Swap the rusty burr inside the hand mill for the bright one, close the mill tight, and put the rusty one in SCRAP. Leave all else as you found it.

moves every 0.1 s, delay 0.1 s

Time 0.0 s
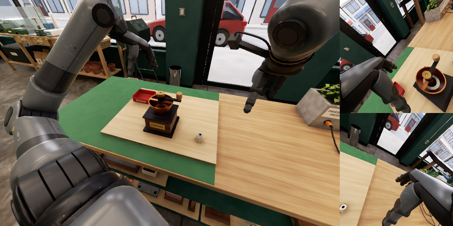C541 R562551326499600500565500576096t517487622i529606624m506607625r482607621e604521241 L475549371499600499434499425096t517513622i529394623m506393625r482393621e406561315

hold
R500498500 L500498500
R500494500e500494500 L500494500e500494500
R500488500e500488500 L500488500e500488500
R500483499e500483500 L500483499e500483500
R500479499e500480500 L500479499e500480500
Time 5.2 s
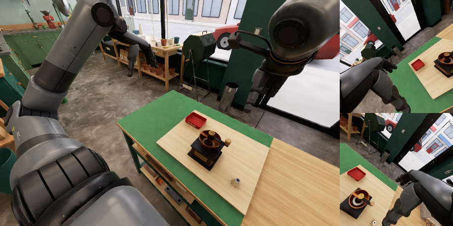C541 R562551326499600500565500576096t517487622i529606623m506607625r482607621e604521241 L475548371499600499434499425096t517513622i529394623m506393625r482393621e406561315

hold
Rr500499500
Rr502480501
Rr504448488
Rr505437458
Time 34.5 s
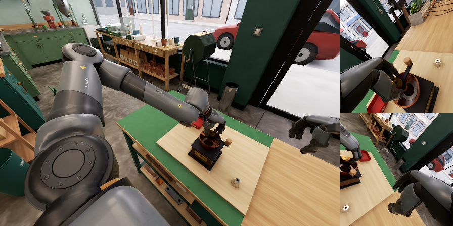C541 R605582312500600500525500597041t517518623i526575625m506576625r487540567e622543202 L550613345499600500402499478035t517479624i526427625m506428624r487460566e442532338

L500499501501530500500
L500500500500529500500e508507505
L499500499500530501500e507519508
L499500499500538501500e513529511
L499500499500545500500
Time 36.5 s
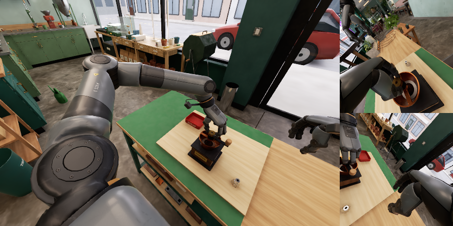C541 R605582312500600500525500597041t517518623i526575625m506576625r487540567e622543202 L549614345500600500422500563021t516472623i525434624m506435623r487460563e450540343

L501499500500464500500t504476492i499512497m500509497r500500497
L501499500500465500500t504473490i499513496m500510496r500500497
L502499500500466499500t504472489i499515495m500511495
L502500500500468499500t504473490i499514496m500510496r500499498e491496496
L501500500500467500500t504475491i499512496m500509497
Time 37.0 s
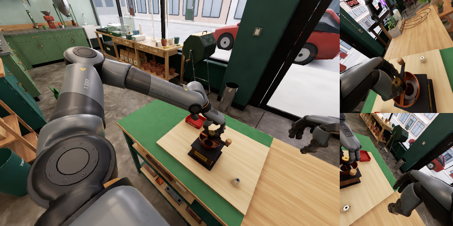C541 R605582312500600500525500597041t517518623i526575625m506576625r487540567e622543202 L549613346499600500400499506020t516471623i525434624m506435623r487460559e442535339

L501500501500464500500t504476491i499511496m500508497r500499499
L502500501500461499500t504478492m500508497r500499499
L502500501500456499500t503479493i499510497m500507497r500499499
L502500502500450500500t504477492m500508497r500499499e527509511
L502500502500447500500t504475491i499512497m500509497r500499499
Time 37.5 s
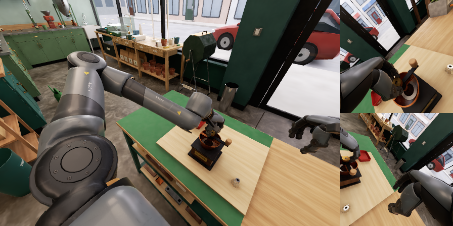C541 R605582312500600500525500597041t517518623i526575625m506576625r487540567e622543202 L550613345500600500421500439021t516472623i525434624m506435623r487458557e443539341

L501500502500445500500e548507510
L501500503500444501500
L501500503500445501500t504476491
L500500503500445501500t504477492i499510497m500508497e548510501
L500501502499445501500t505478493m500507497e548498496
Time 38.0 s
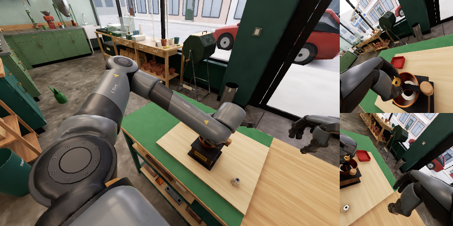C541 R605582312500600500525500597041t517518623i526575625m506576625r487540567e622543203 L550613346501600500511500401021t515472623i525435624m506435623r486457556e467543346

L500500502500459502500t505479493i499509497e536487494
L499500501500481502500m500506498
L499500501
Lt505477492i499510497m500508497
Lt505475492i499511497m500509497
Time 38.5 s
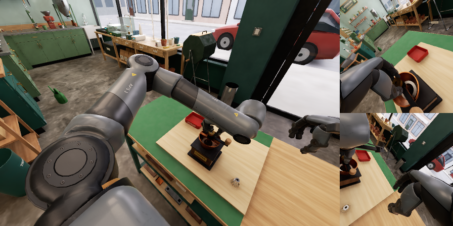C541 R605582312500600500525500597041t517518623i526575625m506576625r487540567e621543202 L550613346500600501564500423021t516472623i525434624m506435623r486457556e480541344

L499500502500501500500t502488497i500505499m500504499
L499500502500503500500t499500500i500499500m500499500
L499500502499507501500t500501500m500499500
L500500502499512501500t500501500i500498500m500498500
L500500501500525501500t500501500i500498500m500498500
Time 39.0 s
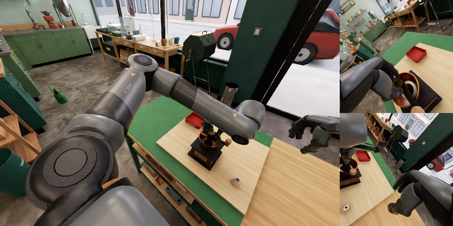C541 R605582312500600500525500597041t517518623i526575625m506576625r487540567e622543202 L550613346501600500559500419024t516474623i525433624m506434624r486457556e479541344

L499500500500542500500t500502499i500496500m500496500e468491502
L499500500500551500500t500503499
L498500499500554500500m500498500
L498500499500555500500e448496495
L499500499500555500500r500501502
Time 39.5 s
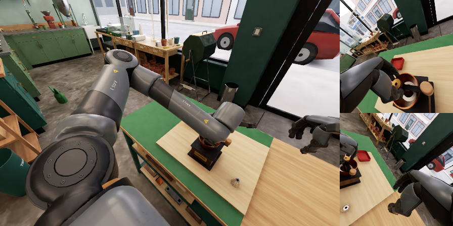C541 R605582312500600500525500597041t517518623i526575625m506576625r487540567e622543202 L550613346500600500486500401032t516478623i526429624m506430624r486457556e462538344

L500501499500555500500t500501501i500499501m500499501r500501505e456494489
L500500499500554500500m500498501r500501505
L500499500500549499500t501500501i500499500r500501505e481487490
L500499501500539499500r500501505
L501499501500533499500r500501505
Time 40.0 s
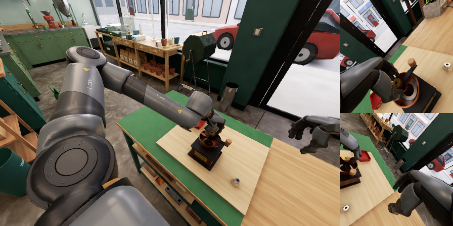C541 R605582312500600500525500597041t517518623i526575625m506576625r487540567e622543202 L550614345499600500409499459035t516479623i526428625m506428625r487459561e443533339

L501499501500531500500
L499499502500529500500
L499499501500528500500
L500500499500529500500e508511506
L500501499500532501500e507524509
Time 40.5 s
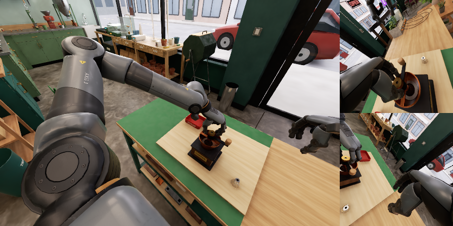C541 R605582312500600500525500597041t517518623i526575625m506576625r487540567e622543202 L550613346500600500401500516034t517479624i526428624m506428625r487460566e445529339

L499501499500540501500e515533512
L499500499500543500500
L500500499500527499500
hold
hold
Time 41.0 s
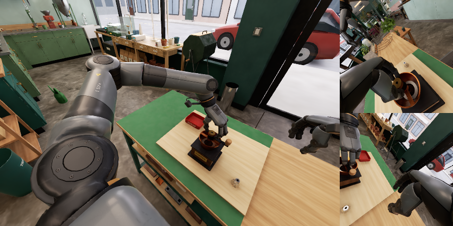C541 R605582312500600500525500597041t517518623i526575625m506576625r487540567e621543202 L550614345501600500430500572034t517479624i526428624m506428625r487460566e453541343

L499499500500500501500
hold
L500500501500500500500
Lt500496500i500502500m500503500
L500500500500499500500t500495500i500504500m500505500
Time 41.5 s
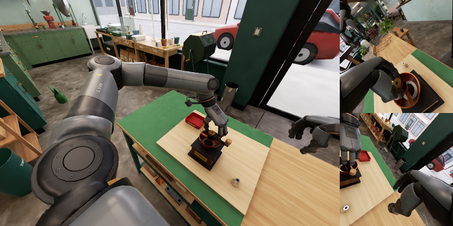C541 R605582312500600500525500597041t517518623i526575625m506576625r487540567e622543202 L550613345500600500431500573034t517479624i526428624m506428625r487460566e453541344

L499500499500498500500t500495500m500505500
L499500499500498500500t500498500i500504500m500505500
L500500500500497500500t500499500i500502500m500501500
L501500500500496500500t501490497i500503499m500504498r500500499
L500500499500495500500t502476492i499510497m500510495r500500497
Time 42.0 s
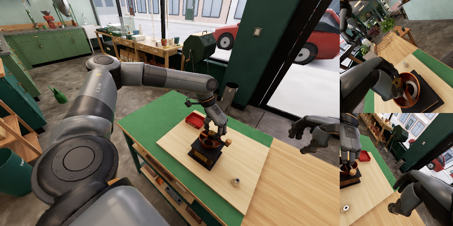C541 R605582312500600500525500597041t517518623i526575625m506576625r487540567e622543202 L550613346500600500429500570026t517475624i525433624m506434625r487460566e452541343

L500499499500493500500t504464485i499516495m500516493
L501499499500488500500t505465485i499516494r500500497
L501499499500476500500t505465485i499517494m500516493r500500497e487486494
L502499499501466500500i499517494e486475491
L502499500500463500500t505466486i499517495r500500497e489472490
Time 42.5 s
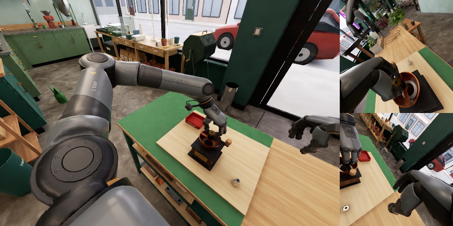C541 R605582312500600500525500597041t517518623i526575625m506576625r487540567e622543202 L550614345499600500414500551020t516472623i525434624m506435623r487459562e448538342

L501499500500466499500t505468487i499515495m500514494r500500497
L501499500500469499500t505471489i499513496m500512495
L502499500499471499500t504474491i499512497m500511496r500499498
L501499500499468500500t504477492i499510497m500509497r500499498
L501500500500464500500t503478493i499509497
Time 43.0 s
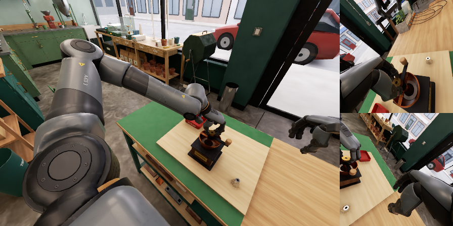C541 R605582312500600500525500597041t517518623i526575625m506576625r487540567e622543202 L550613345500600500400499491021t516472623i525434624m506436623r487459558e443530338

L502500501501461499500t503482495i499509498m500508498r500499499
L502500501500456500500i499508498m500508497e516508508
L501500501500449500500t503480494r500499499
L501500502500446500500t503481495m500507497e540506511
L501500502500445500500
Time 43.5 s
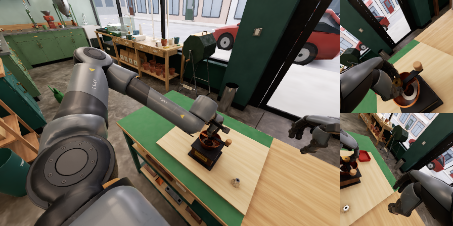C541 R605582312500600500525500597041t517518623i526575625m506576625r487540567e622543202 L550613346500600499437500422021t516473623i525434624m506435624r486458557e449536342

L501500502500444501500t503479493i499509497m500508497e554503506
L501500502500444501500
L500500502500445501500
L500500502500447501500t504476492m500509496e543509497
L500500501500463502500t505473491i499510497m500510496
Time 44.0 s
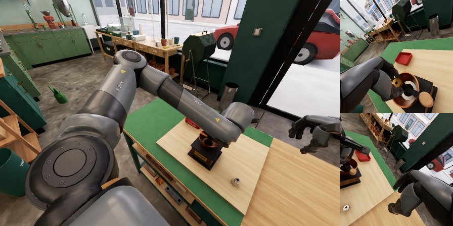C541 R605582312500600500525500597041t517518623i526575625m506576625r487540567e622543203 L550613346502600500535499406021t516473623i525435624m506436624r486457556e473539345

L500500501499485502500t505472490i499511497m500511496
hold
hold
L499500501500502501500t505477493i499510497m500510496
L499500501500504501500t502490498i500504499m500504499
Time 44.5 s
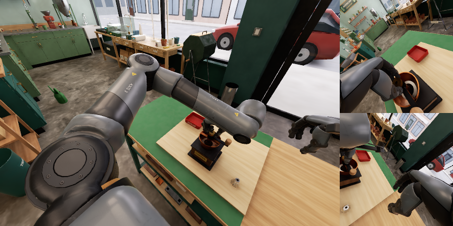C541 R605582312500600500525500597041t517518623i526575625m506576625r487540567e622543202 L550613346501600500564500423021t516472623i525435624m506435624r486457556e481540344

L500500502500509500500t499500500i500499500m500499500
L500500502500516500500t499501500i500499500
L500500501499532501500t500501500i500498500m500498500
L499501500500547501500t500501500i500497500m500498500e463492502
L498501500500554500500t500504499i500495500m500496499r500500501
